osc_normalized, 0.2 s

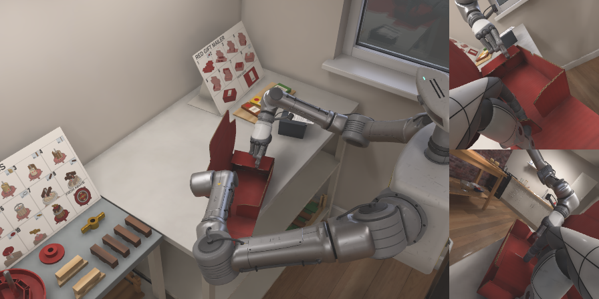R 645 -168 75, -8 25 -97, -24 94 26, 43, tips 12 10 134, 16 91 136, 7 47 78, -11 43 70. L 619 83 39, -8 -1 -100, -20 98 1, 0, tips 18 -40 123, 20 -54 122, 7 -49 66, -11 -47 60. Base. Camera -31 1006 1257, 45 -62 -64, -81 -59 1

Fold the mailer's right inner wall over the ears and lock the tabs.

[0.005, 0.016, 0.000, 0.028, 0.006, 0.011, 0.47, 0.003, 0.015, -0.003, 0.000, -0.013, -0.002, 0.000, 0.000, -0.009, 0.000, 0.000, -0.010, 0.000, 0.000, 0.000, 0.000, 0.000, 0.000, 1.00, 0.000, 0.000, 0.000, 0.000, 0.000, 0.000, 0.000, 0.000, 0.000, 0.000, 0.000, 0.000, 0.000, 0.000, 0.000]
